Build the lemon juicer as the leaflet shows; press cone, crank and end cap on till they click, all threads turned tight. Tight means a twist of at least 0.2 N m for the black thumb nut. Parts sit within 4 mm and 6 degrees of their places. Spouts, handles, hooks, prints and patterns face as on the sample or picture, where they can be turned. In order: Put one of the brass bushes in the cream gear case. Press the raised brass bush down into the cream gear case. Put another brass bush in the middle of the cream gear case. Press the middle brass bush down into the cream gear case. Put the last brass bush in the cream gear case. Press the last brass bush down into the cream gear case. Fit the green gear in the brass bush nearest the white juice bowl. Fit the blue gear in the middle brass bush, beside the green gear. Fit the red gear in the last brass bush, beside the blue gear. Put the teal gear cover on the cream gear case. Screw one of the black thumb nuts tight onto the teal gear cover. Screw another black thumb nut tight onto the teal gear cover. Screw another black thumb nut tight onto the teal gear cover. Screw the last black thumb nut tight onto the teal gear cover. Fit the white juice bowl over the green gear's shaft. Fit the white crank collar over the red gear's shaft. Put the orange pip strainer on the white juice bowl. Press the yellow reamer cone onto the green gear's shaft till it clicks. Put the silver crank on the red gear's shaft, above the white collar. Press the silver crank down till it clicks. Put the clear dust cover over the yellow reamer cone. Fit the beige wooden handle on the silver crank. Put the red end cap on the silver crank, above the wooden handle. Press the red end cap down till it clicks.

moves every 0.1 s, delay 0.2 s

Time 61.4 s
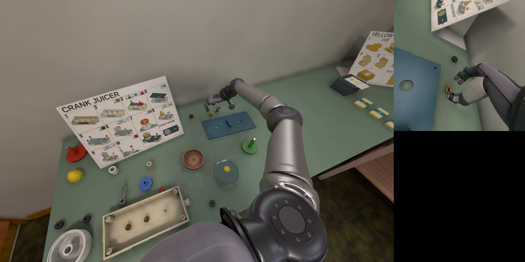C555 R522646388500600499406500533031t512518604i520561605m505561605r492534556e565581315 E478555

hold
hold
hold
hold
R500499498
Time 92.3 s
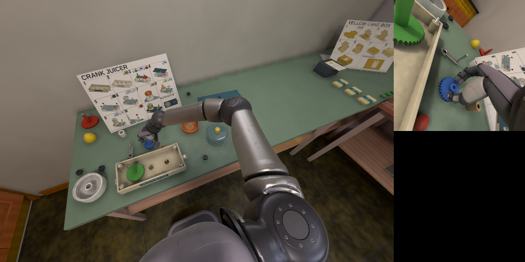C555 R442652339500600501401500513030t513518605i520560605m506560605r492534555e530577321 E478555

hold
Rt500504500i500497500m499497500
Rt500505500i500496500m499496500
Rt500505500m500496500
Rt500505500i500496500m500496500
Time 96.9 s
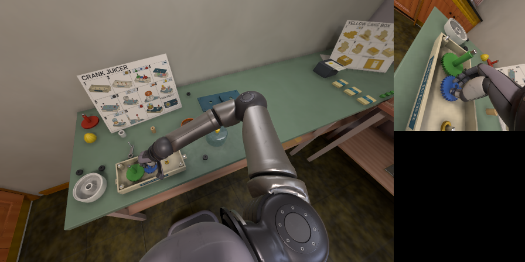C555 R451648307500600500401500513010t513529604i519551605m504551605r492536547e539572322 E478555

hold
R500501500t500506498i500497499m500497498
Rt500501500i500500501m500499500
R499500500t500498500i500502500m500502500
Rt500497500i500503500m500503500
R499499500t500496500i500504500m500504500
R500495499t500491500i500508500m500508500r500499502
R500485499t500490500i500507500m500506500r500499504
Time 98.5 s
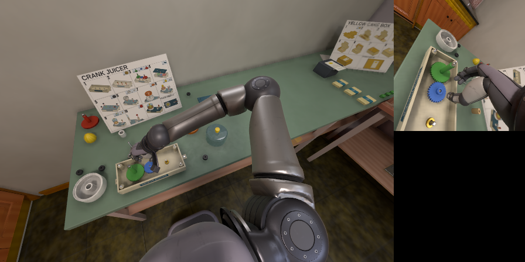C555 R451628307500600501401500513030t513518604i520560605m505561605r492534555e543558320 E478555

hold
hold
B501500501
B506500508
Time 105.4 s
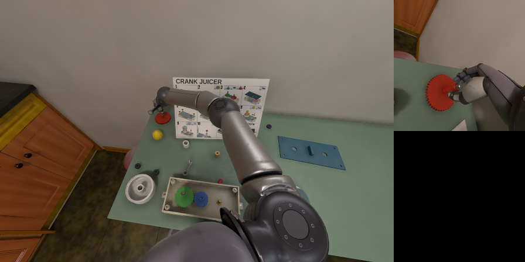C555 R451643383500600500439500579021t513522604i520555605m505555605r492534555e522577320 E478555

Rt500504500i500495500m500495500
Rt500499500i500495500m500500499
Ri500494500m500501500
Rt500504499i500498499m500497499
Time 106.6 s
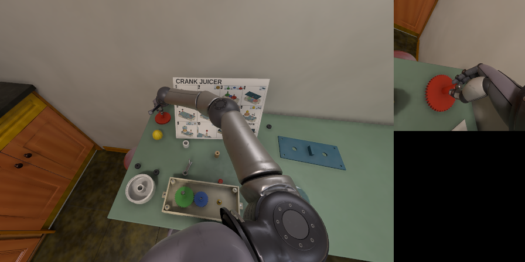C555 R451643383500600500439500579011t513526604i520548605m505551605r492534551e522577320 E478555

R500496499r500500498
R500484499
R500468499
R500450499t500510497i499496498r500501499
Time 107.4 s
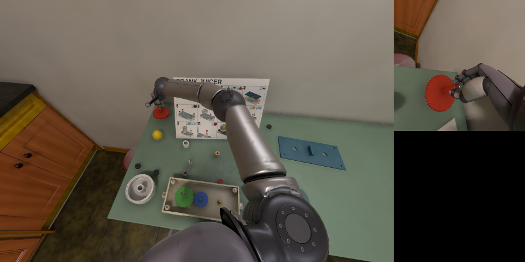C555 R451626383500600500439500579010t513526604i520548605m505550605r492535548e525566320 E478555

R500434498e500474496
R500441498m500492496r499501499
R499450498
R499468498
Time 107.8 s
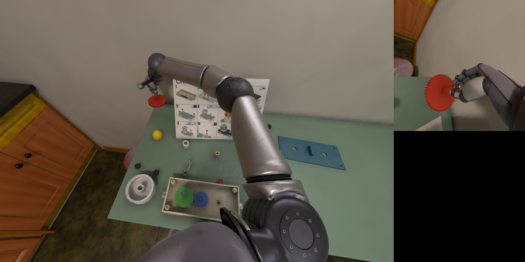C555 R451604383500600500439500579010t513527604i520548605m505551606r492535547e526557319 E478555

hold
R500495499
hold
hold
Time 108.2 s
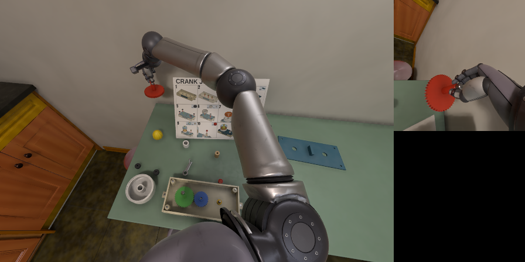C555 R451594383500600500438500579010t513527604i520547605m505550605r491536546e525554318 E478555

hold
B495499501
B488496503
B478493505
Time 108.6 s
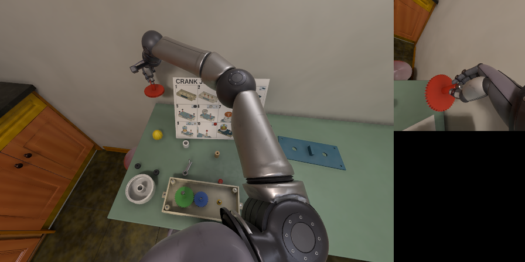C555 R451594383500600500439500579010t513527604i520547605m505550605r491536546e525554318 E478555

B469491507
B461488509
B454486511
B447484513
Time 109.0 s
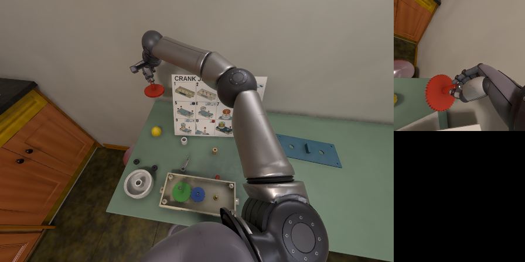C555 R452594382500600500439500579010t513527604i520547605m505550605r491536546e527553315 E478555

B441482514
B437480515
B434479515
B432479516
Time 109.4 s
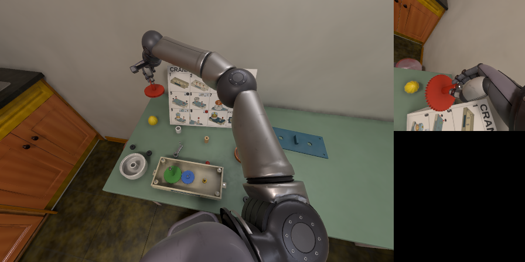C555 R452594383500600500439500579010t513527604i520547605m505550605r491536546e526553318 E478555

Rt499513495i499495498 B431479517
B432479517
B433479516
B436480515
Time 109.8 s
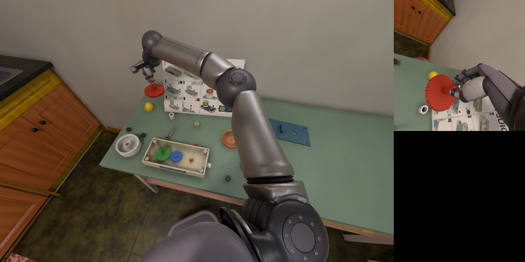C555 R451594383500600500439500579010t513527604i520547605m505551605r491536546e527554315 E478555

B440481514
B446483513
B452485511
B459487510
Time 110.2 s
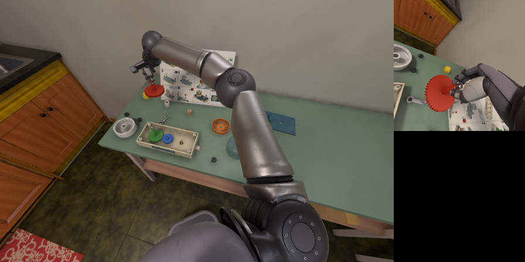C555 R451593383500600500439500579010t512527604i520547605m505551605r491536546e526554316 E478555

B466490508
B475492506
B484495504
Rt500513496m500491495 B493498502
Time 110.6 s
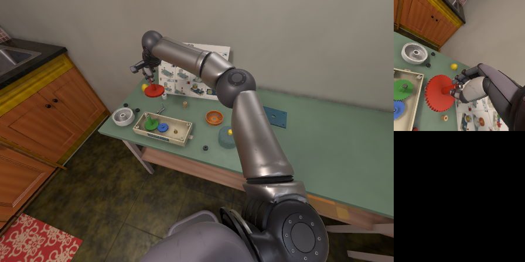C555 R451593383500600500439500579010t512527604i520547605m505551605r491536546e525554318 E478555

hold
hold
hold
hold
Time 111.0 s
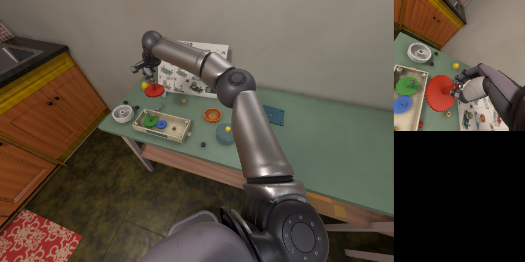C555 R451594383500600500439500579010t512527604i520547605m505550605r491536546e525554318 E478555

hold
R507509490500499500500
R513522483
R522535474500498500500
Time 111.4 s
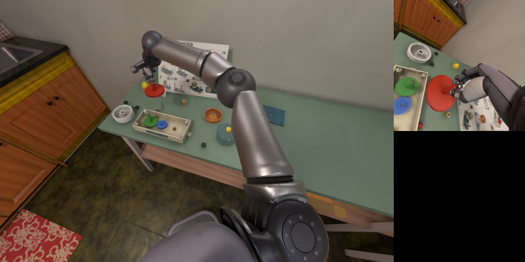C555 R451594383500600500439500579010t512526604i520547605m505550605r491536546e526554318 E478555

R526542469500497500500
R528547467500496500500e545509501
R527549467500496500500e541513500
R525550468500497500500
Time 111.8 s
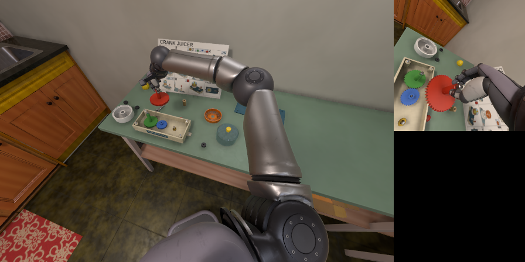C555 R460608373500600500436500577010t512526604i520547605m505550605r491536546e540554319 E478555

R524549470500497500500
R520542474499497500500
R515533480
R508520488
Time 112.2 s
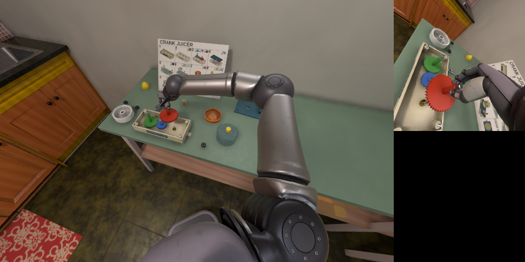C555 R468623365500600501434499575010t512526604i520547605m505550605r491536546e551559319 E478555

R503509494500499500500
hold
hold
Rt501514496
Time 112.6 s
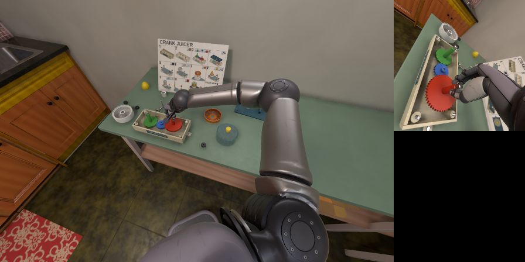C555 R471631361500600500432500574010t512526604i520547605m505550605r491536546e553561319 E478555

hold
hold
hold
R499498500
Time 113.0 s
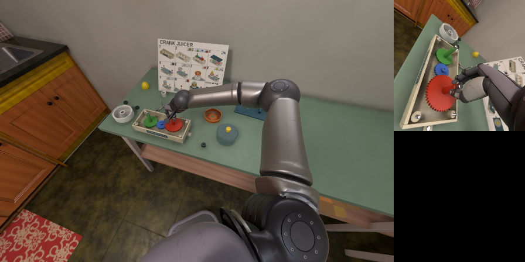C555 R471631361500600500432500573010t512527604i520547605m505550605r491536546e554561319 E478555

hold
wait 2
R499503499501500499500
R498507499502500499500
R498511498
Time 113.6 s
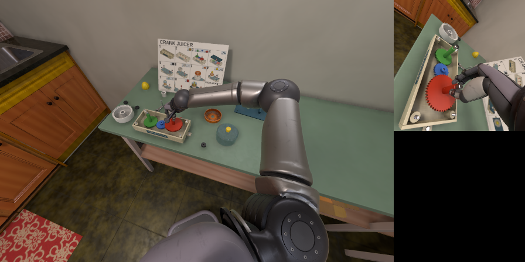C555 R471630361500600500432500573010t512527604i520547605m505550605r491536546e553561319 E478555

R498513498
R499513498
R499513499
R499511499e497509502
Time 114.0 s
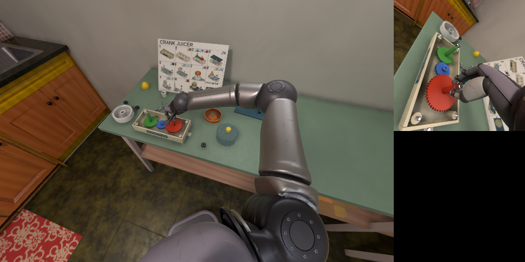C555 R471635361501600501432499573010t512527604i520547605m505550605r491536546e552562319 E478555

R499510499e500509501
hold
R500502499
hold
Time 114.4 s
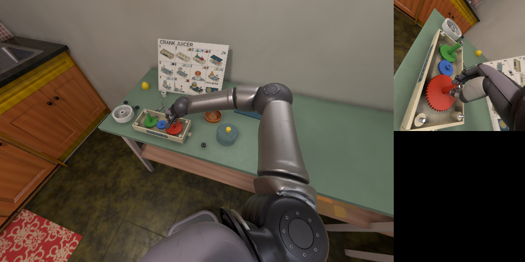C555 R471638361500600501432499573010t512527604i520547605m505550605r491536546e552565320 E478555

R500502499
hold
Rt501511497i499497499m500493497
R500501499t500504499i500499500m500498499
R500500499t500499500i500501500m500501500
Rt500498500i500502500m500502500
Rt500497500i500503500m500503500
R500499499t500496500i500504500m500504500
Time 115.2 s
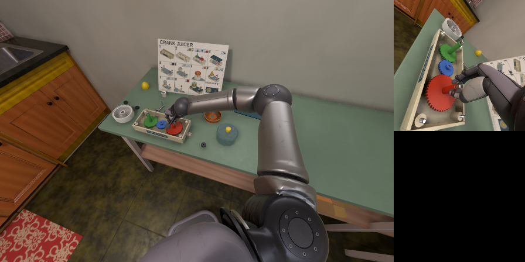C555 R471639361500600502432499573013t512525604i520548605m505552605r491536546e552565320 E478555

R500495499t500493500i500511500m500508500r500499504
R499485499t500495500m500506500r501497505
R499475499r501498506
R499469498r500499505
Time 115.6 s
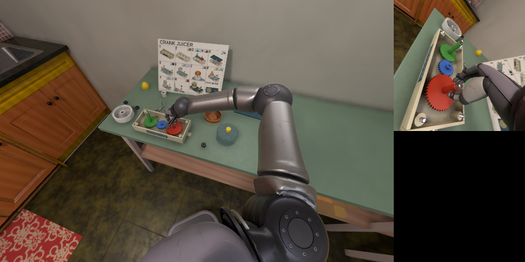C555 R471637361500600501432499574027t512519604i520558605m505559605r491535550e552564320 E478555

R499469498r500500504
R499478498
R499488499
hold
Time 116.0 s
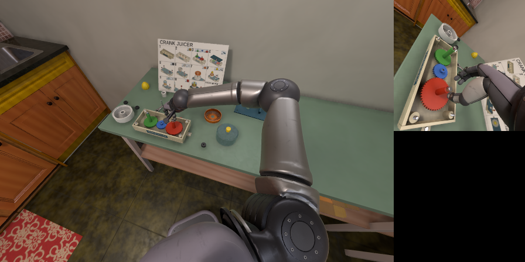C555 R471628361500600502432499573030t512518604i520560605m505560605r492534555e553559319 E478555

hold
hold
B501499499
B503495492
B508485480
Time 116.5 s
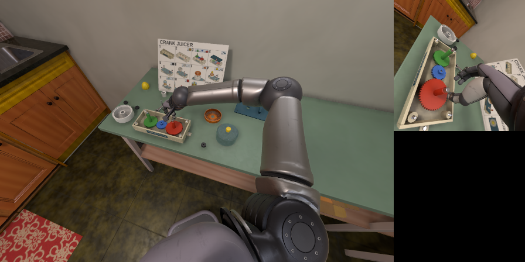C555 R471627361500600501432499573030t512518604i520560605m505560605r492534555e554559319 E478555

B513473465
B518462451
B522454439
B525448431
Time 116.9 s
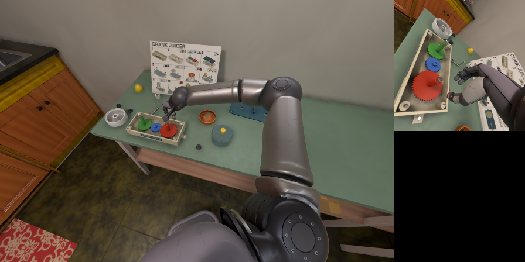C555 R471626361501600502432499573030t512518604i520560605m505560605r492534555e559559321 E478555

B526444426
B526443425
B525444426
B523448431
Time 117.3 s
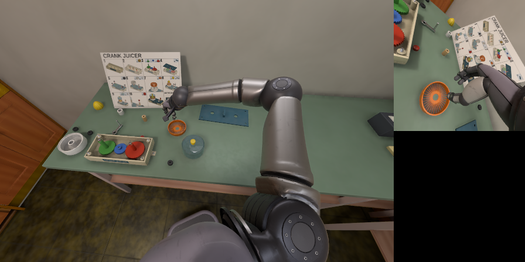C555 R471627361501600501432499573030t512518604i520560605m505560605r492534555e559559319 E478555

B521454439
B518462450
B514472462
B508484477
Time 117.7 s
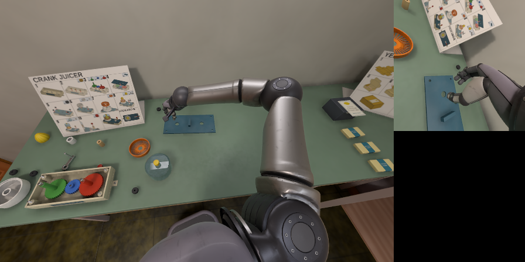C555 R470627361500600501432499573030t512518604i520560605m505560605r492534555e556559318 E478555

hold
hold
hold
hold
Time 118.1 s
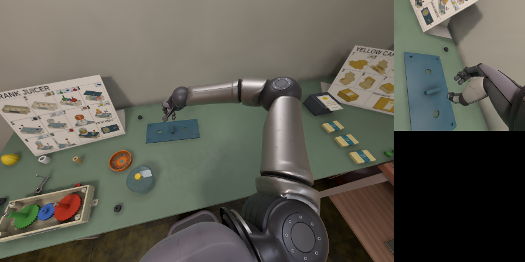C555 R470627360500600501432499573030t512518604i520560605m505560605r492534555e552559318 E478555

hold
hold
hold
hold
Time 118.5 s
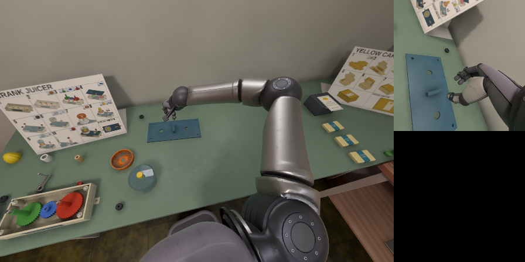C555 R471627361500600501432499573030t512518604i520560605m505560605r492534555e553559318 E478555

R499504499500492500500t501501500i500501500m501501500
R499510499500485500500t501505499i499499500m500499500
R500514500500479500500t500502500i500498500
R499514500500478500500t500504500i500499500
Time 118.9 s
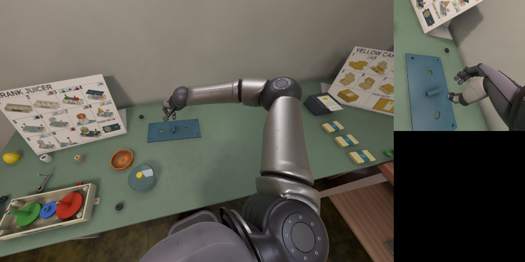C555 R471627361500600501429499570030t513519604i520561605m505561605r492534555e554560319 E478555

R498514500500477500500t500508498i500496499m500496499r500500498
R498514499500477500500t500501500i499500500m501500500r500500501
R498514499500477500500t500496501i500500501m500500501r500500501
R499514499500477500500i500501501m500501501
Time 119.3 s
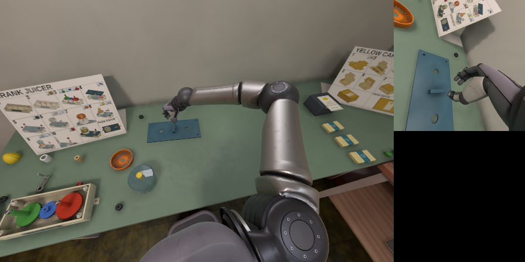C555 R470633361500600501413500549020t513525603i520558604m505558604r492534554e554564319 E478555

R499514499500477500500
R498514499500477500500t500499500
R498515500500477500500
R499515500500477500500
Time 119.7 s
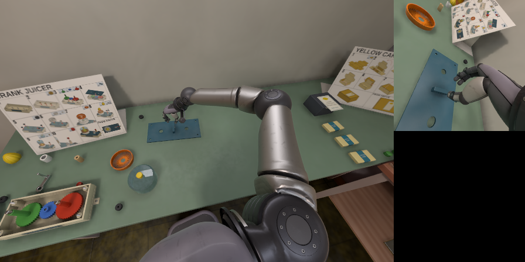C555 R470638361500600501403500524026t513520605i520559605m505559605r492534556e552572320 E478555

R499514500500477500500
R499513499500478500500
R499509499500485500500
hold
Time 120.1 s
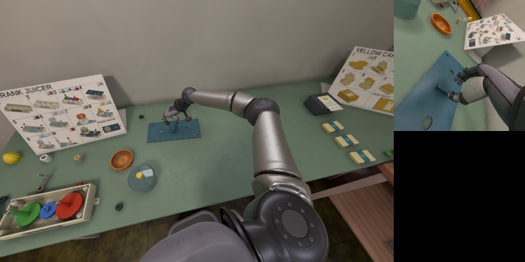C555 R470643362500600500400500497026t513520605i520559605m505559605r492534556e548579320 E478555

R499500499
hold
hold
hold
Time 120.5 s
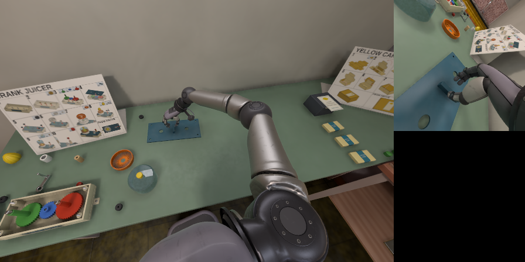C555 R470645362500600500401500487026t513520605i520559605m505559605r492534556e546581321 E478555

hold
hold
R500499498
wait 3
R499509499e498509499
